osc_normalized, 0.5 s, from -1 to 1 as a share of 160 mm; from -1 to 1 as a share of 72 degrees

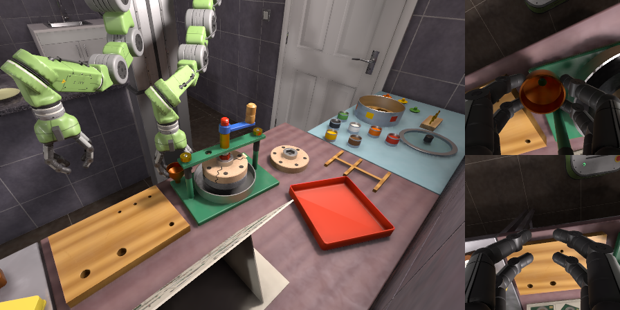R 374 -487 170, 0 0 -100, 12 99 0, 27, tips 18 -22 147, 18 22 146, -18 22 146, -18 -21 147. L 472 -238 81, 1 0 -100, 42 91 0, 44, tips 19 30 146, 18 -30 146, -18 -31 146, -18 30 146. Base. Camera 1055 -492 590, -61 53 -59, 65 76 1

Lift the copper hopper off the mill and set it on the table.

[0.000, 0.000, 0.000, 0.000, 0.000, 0.000, 0.56, 0.000, 0.000, 0.000, 0.000, 0.000, 0.000, 0.000, 0.000, 0.000, 0.000, 0.000, 0.000, -0.003, 0.000, -0.005, 0.000, 0.000, 0.000, 0.26, 0.004, 0.075, 0.016, 0.000, -0.103, 0.023, 0.000, -0.106, 0.023, 0.000, 0.103, 0.023, 0.000, 0.000, 0.000]
